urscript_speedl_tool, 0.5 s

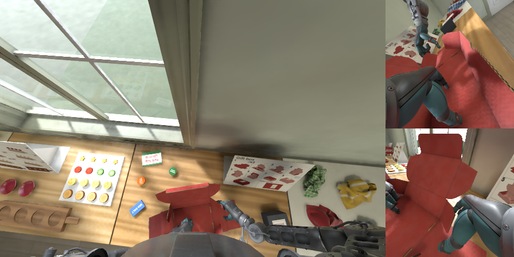R 172 903 -174, -42 90 -16, -40 -3 91, 50, tips 15 3 124, 15 91 126, 6 43 74, -10 40 66. L -49 947 -258, -6 99 16, -93 0 -37, 49, tips 16 -1 124, 12 -86 125, 6 -43 73, -10 -40 65. Base. Head 0 69. Camera 963, 0 93 36, 100 0 0

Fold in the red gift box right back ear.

speedl(in_tool([0.089, -0.017, 0.022, -0.22, -0.08, 0.03]), a=5) # right
rq_move(124) # right
set_thumb([0.000, 0.000, 0.000]) # right
set_index([0.000, 0.000, 0.000]) # right
set_middle([0.000, 0.000, 0.000]) # right
set_ring([0.000, 0.000, 0.000]) # right
speedl(in_tool([0.000, 0.000, 0.000, 0.00, 0.00, 0.00]), a=5) # left
rq_move(123) # left
set_thumb([0.000, 0.000, 0.000]) # left
set_index([0.000, 0.000, 0.000]) # left
set_middle([0.000, 0.000, 0.000]) # left
set_ring([0.000, 0.000, 0.000]) # left
set_base([0.000, 0.000, 0.000])
set_head([0.00, 0.00])
